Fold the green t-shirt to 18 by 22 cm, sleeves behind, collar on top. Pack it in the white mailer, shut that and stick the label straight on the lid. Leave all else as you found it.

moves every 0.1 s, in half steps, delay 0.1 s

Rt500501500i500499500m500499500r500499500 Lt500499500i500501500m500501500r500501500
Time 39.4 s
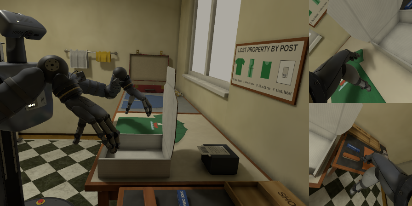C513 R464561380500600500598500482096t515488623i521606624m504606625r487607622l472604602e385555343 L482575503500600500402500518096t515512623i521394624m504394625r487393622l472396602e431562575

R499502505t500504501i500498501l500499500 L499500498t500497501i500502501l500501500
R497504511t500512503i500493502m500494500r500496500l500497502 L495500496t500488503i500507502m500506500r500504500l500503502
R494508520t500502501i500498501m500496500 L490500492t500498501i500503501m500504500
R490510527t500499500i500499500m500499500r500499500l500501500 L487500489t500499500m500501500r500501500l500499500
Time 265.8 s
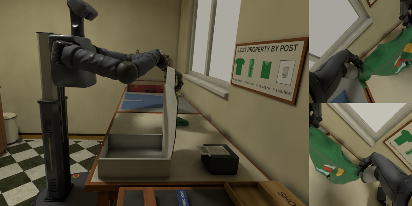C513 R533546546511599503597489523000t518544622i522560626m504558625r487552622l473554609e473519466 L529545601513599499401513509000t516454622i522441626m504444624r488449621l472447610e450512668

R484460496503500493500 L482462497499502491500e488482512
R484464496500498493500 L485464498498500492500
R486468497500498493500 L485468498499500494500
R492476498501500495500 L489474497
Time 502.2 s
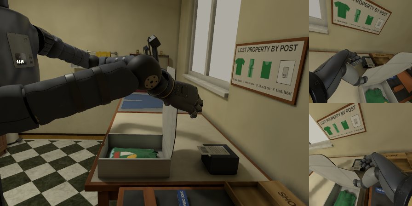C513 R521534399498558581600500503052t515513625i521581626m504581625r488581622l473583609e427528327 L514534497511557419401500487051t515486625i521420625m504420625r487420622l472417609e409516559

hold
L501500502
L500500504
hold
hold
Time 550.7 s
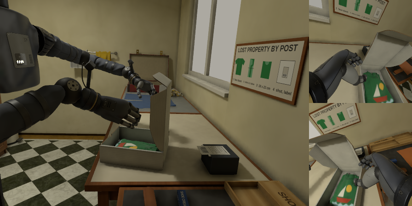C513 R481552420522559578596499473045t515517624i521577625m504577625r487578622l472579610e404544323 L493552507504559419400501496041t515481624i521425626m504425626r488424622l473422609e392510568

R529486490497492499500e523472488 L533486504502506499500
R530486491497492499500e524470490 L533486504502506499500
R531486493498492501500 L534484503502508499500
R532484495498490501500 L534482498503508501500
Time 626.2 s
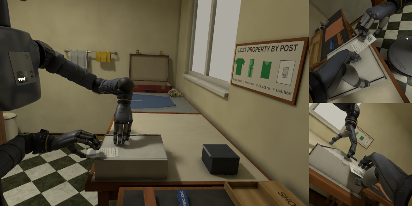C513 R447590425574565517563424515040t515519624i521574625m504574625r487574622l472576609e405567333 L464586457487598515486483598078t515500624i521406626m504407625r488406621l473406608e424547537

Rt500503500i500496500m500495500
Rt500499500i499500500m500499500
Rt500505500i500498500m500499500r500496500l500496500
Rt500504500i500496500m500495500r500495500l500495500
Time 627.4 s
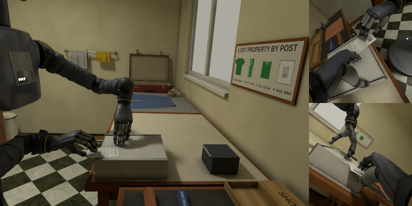C513 R446590425574565517563424515018t515531623i521564625m504564625r487565622l472568610e405567333 L464586457487598515486483598078t515500624i521406626m504407625r488406621l473406608e424547537

Rt500503500i500499500m500499500r500495500l501495500
Rt499500501i500497500m500496500l501494500 Lm499495501
Ri500496500m500496500
Rt500502501i500496501m500497501
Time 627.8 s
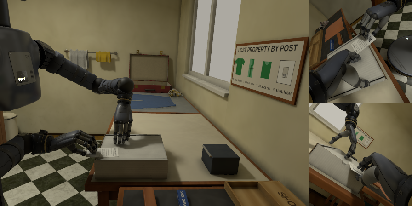C513 R446590425574565517563424515015t515532624i521562625m504562625r487561622l473563610e405567333 L464586457487598515486483598078t515500624i521406626m504407625r488406621l473406608e424547537

Rt500502500i500499500m500501500
Ri500499500m500499500
Rt500503499i500497499m500498499r500494500l500494500 L500508500
Rt500502500i500497500m500497500r500497500l500496500
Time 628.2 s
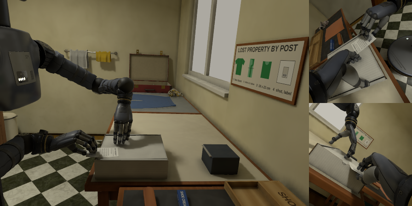C513 R446590425574565517563424515011t515534624i521560625m504561625r487560622l473562610e405567333 L464586457487598515486483598078t515500624i521406626m504407625r488406621l473406608e424547537

Rt500503500i500496500m500496500r500495500l500494500
Ri500496501m500496501r500495500l500495500
Rt500503500i500495500m500496500r500495500 Lm499494501
Rt500503501i500494500m500495500
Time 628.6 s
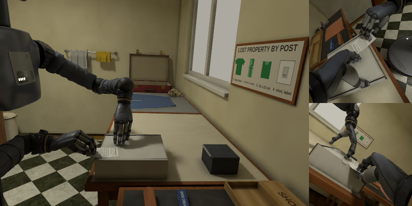C513 R446590425574565517563424515003t515537624i521555626m504556626r487553622l472554610e405567333 L464586457487598515486483598078t515500624i521406626m504407626r488406621l473406608e424547537

Rt500499500i500498499m500499499r500497500l500498500
Rt500504498i500496498r500496500l500497500 Lm499494500
Rt501509496i500494497m500499499r500498499
Rt501512496i500496497m500498499r501497499
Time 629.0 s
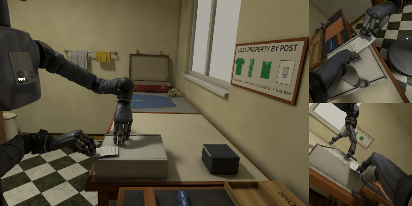C513 R446589425575564517563424515000t515538624i521551626m504554625r487551622l472551610e405567333 L464586457487598515486483598078t515500624i521406626m504407626r488406621l473406608e424547537

hold
Rt501509497i499495497 Lm499494500
Rt501509497i499492497m500497499l500499500
Rr500496498
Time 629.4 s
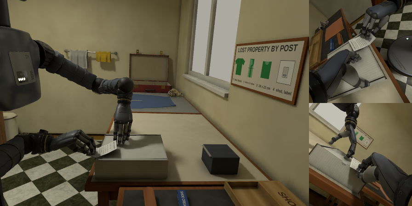C513 R446589425575564517563424515000t515540623i521553625m504554625r487551623l472550610e405567333 L464586457487598515486483598079t515500624i521406626m504407625r488406621l473406608e424547537

Lm499494500
hold
hold
Lm499494501
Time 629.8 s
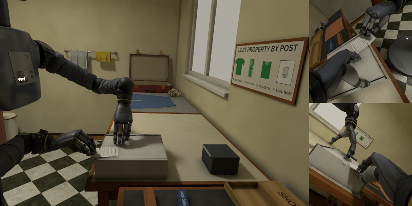C513 R446589425575564517563424515000t515540623i521553626m504553625r487550622l472549610e405567333 L464586457487598515486483598079t515500624i521406626m504407625r488406621l473406608e424547537

hold
hold
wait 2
R503502501
Lm499493501
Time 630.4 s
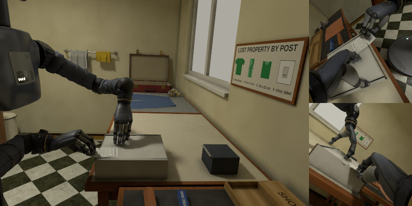C513 R446589425575564517563424515000t515540623i521553625m504553624r487550622l472549610e405567333 L464586457487598515486483598079t515500624i521406626m504407625r488406621l473406608e424547537

R503500501503500501500
R503496501
R503494501
R504492500t500509497i500494498r501497499
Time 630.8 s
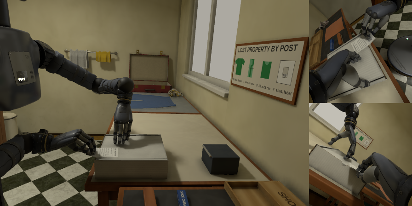C513 R447589425575564517563423514000t515540623i521552625m504553624r487550622l472549610e405567333 L464586457487598515486483598078t515500624i521406626m504407625r488406621l473406608e424547537

R504490500e511494498
R504490500
R505490501 Lm500493500
R504490500
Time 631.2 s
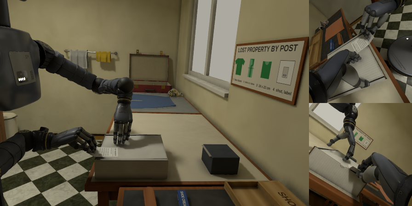C513 R447587425575564517563423515000t515540623i522552625m504552624r487549621l472549610e406566333 L464586457487598515486483598079t515500624i521406626m504407626r488406621l473406608e424547537

R504490500
R504490500
R505490501 Lm499493500
R505492501
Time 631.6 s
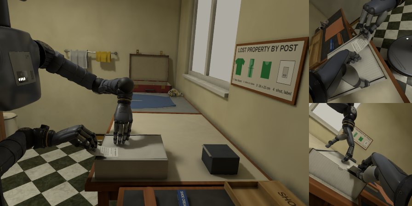C513 R448584425574564517563424514000t515541623i522552626m504552624r488547621l472549610e407566332 L464586457487598515486483598079t515500624i521406626m504407625r488406621l473406608e424547537

R505492501
R505490501
R505490501
R505490501
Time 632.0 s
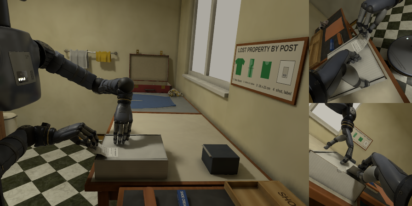C513 R449582425574564517563424514000t515541623i522552626m504552624r488547621l472549610e408566333 L464586457487598515486483598079t515500624i521406626m504407625r488406621l473406608e424547537

R505490501
R504490500
R504492500 Lm499493501
R507492500
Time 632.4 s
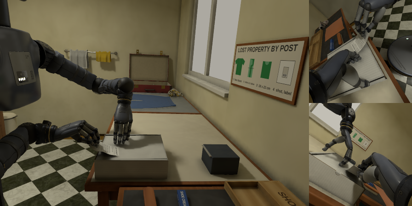C513 R450580426574564517563424514000t515541623i522552625m504553625r488547621l472549610e408565333 L464586457487598515486483598079t515500624i521406626m504407625r488406621l473406608e424547537

R508492502
R507494500
R504496500
R504496500t501507498m500497499
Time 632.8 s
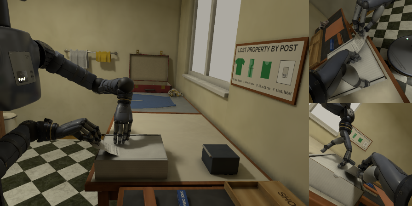C513 R451578426575564517563423514000t515541623i522552625m504553625r488547621l472549610e409565333 L464586457487598515486483598079t515500624i521406626m504407625r488406621l473406608e424547537

hold
hold
hold
R504494500i499493498m501496498 L500504500
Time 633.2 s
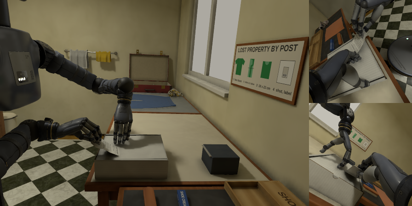C513 R452578426574564517563424514000t515541623i522552625m504553625r488547621l472549610e409565333 L464586457487598515486483598079t515500624i521406626m504407625r488406621l473406608e424547537

R510488501 L500500500
R515480502500502500500 L501496502m499493500
R516474504e520494509 L499490503
R519472505 L498484504m500500499
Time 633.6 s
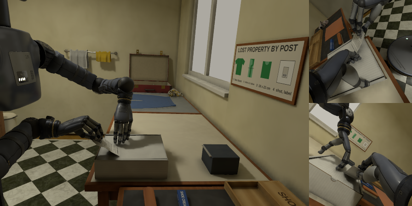C513 R453575426575564517563424514000t515540624i521551626m505552625r488547621l472549610e411565333 L464586457487598516486483597081t515500624i521406626m503401626r488406621l473406608e424547537

R520472506500502500500 L500482507t500501500i500499500m501504500r500499500l500497499
R519474508 L503482512499500498500m501505500
R518478506502502499500 L507482519496500498500t500503500i500497500m501502500r500497500l500497499
R516480507501502497500 L513482529493502497500l500498499
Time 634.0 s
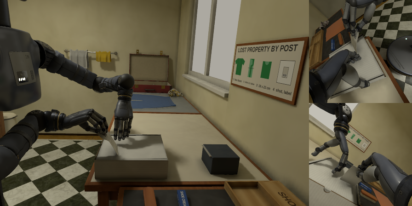C513 R458569427575565516563424513000t515540624i521551626m505552625r488547621l472549610e415563335 L464582459487598516486483597081t515501624i521406626m504403625r488405621l473404607e424545538

R516482507 L518482538491502496500t500503500i500497500m500497500r500497500l500498499
R516486507501502497500 L520484541491502496500
R517488509501504497500 L523486542491502496500t500503500i500498500m500497500r500497500l499497498
R518490510 L522488540491502496500t500502500
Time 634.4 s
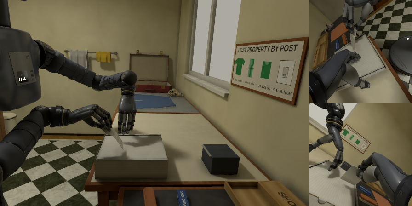C513 R462565429576563515562422512000t515540624i521551626m505552625r488547621l472549610e418563339 L469578467490599509487490599088t515505624i521402626m504402625r488402621l473403606e420543544

R520492514500504500500e519500519 L520492537492502495500t500502500i500498500m500498500r500497500l499496498
R523494514e520498521 L520492537493502497500
R525494518501504497500e517502525 L520494537493502497500t500502500i500498500m500498500r500498500l499495498
R526494519501504497500e515504528 L523494538493500497500
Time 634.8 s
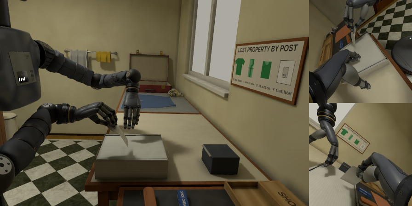C513 R466564431577563513562422510000t515540624i521551626m505552625r488547621l472549610e421563342 L473576474493600504488496599093t515507624i521399626m504400625r488399621l472402605e418542547

R524496521500504500500e516504530 L522494536492500498500t500502500i500498500m500497500r500498500l500497498
R527498521500506500500e516502530 L522496536492502498500m500498500
R530498522 L521498534493502497500t500502500i500498500m500498500r500498500l500498499
R530498522499504498500 L521498532493500497500
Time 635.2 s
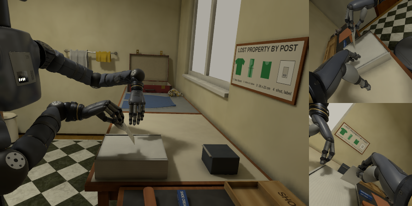C513 R472563436578562511562422508000t515540624i521551626m505552625r488547621l472549610e424564348 L478575482495600498489502599096t515509624i521398626m504397625r487397621l472398603e416541549

R529500520500506500500 L520498530493500497500t500502500i500497499m500498500r500498500
R531502521500506500500 L522500529492500495500
R532502523500504500500 L521500527492498495500m500498500r500498500l500499500
R531502521500504500500 L519500524495498496500
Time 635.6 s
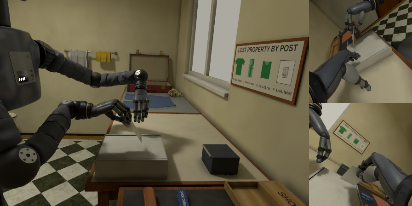C513 R479563440578562507562421505000t515540624i521551626m505552625r488547621l472549610e427565355 L483575489498600492489508599096t515511623i521395624m504395626r487395621l472396603e415541550

R527502518 L515500521495500496500t500501500
R520502514500502500500e513496518 L511500514i500499500
R513502511e510496513 L508500509497500499500
Re504498507 L505500504
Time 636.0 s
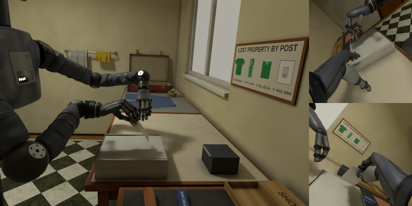C513 R485563445578562505562422504000t515540624i521551626m505552625r488547621l472549610e430564360 L487575493500599488489512599096t515512623i521395624m504394626r487393621l472397603e415541550

hold
hold
hold
hold
Lt505497501i500496499m500499500
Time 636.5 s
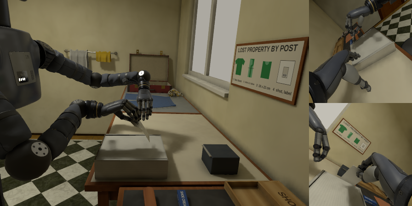C513 R485563445578562505562422504000t515540624i521551626m505552625r488547621l472549610e430564361 L487575494500599487489512599096t515512623i521395625m504394626r487393621l472397603e415541550

Lt534476502i501491496m500491499r500497499
R500500500 Lt557446489i503477487m500479495r499487495l498496498
Lt552421469i504471481m500463483r497473487l493488492
Lt515414454i504474479m500470485r496473484l490483486
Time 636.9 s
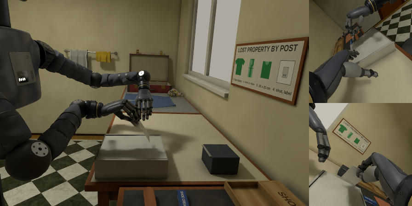C513 R485563445578562506562422504000t515540624i521551626m505552625r488547621l472549610e430564361 L487575494500599488489512599083t563476620i523378616m504378623r487384618l471395602e415541550

Lt486437463m500480487r496478482l491485485
Lm500489490r498488488
Lt486488494i501497496
Lt492495498l498497496
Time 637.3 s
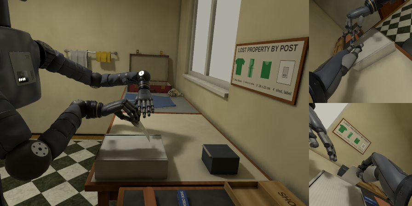C513 R485563445578562506562422504000t515540624i521551626m505552625r488547621l472549610e430564361 L487575494500599487489512599032t562400577i526358599m504349604r483357599l462380589e415541550

Rt502508497m500495497
R497502499502500499500
R495506496 L501502497t499499499
R492510495503498501500 L501504497
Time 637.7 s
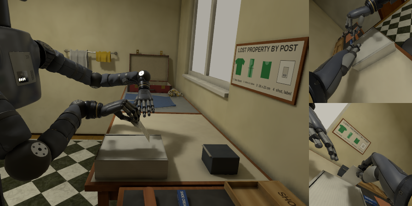C513 R485564445579562506561421503000t516540623i521551626m505552624r488547621l472549610e430564361 L487575494500599487489512599030t556397575i527357597m504347602r483356598l460379588e415541550

R492510495505496501500 L500504496
R492512495504496500500 L500506496499500498500
R493514497 L500508496
R496514498503498501500 L500508496
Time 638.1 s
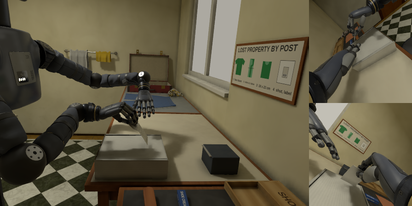C513 R483566444578561509562421503000t516540623i521551626m505552624r488547621l472549610e428565358 L487576493501599487489513599029t556396574i527357597m504347602r483356598l460379588e415541550

R499516498 L499508494
R500516500500500500500 L500510493
R500516500i499493497m500497498 L500510493497500499500
R498514501 L500510493
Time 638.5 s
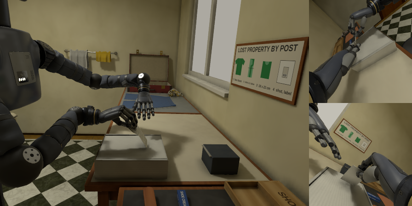C513 R483570444578562510562421503000t516540623i521551626m505552624r488547621l472549610e426566357 L487578491501599486489514598029t556396574i527357597m504347602r483356598l460379588e415543549

R493512500 L499510494
R488510500 L499512494
R487508498e498500497 L499512494
R486508497e498500497 L501510495
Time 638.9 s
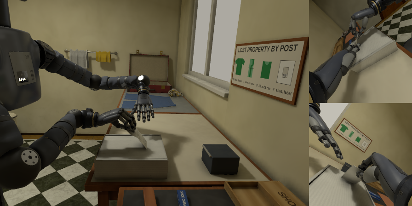C513 R482572444578562510562421503000t516540623i521551626m505552624r488547621l472549610e425567357 L487580490501599486489514598029t556396574i527357597m504347602r483356598l460379588e414544548

R487510498 L501508495
R487512498 L500508493
R488512500 L499508494497500499500
R490512499 L500508496
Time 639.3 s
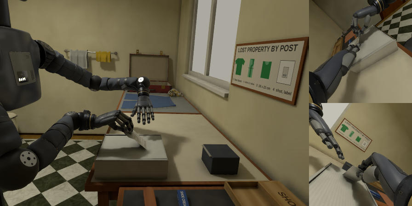C513 R479575444578562510562421503000t516540623i521551626m505552624r488547621l472549610e424568357 L487583489501599486489514598029t556396574i527357597m504347602r483356598l460379588e415545548

R490512499499500503500 L501510495
R492512498 L500510493
R492512498 L500510493
R493514500501500502500 L499512494
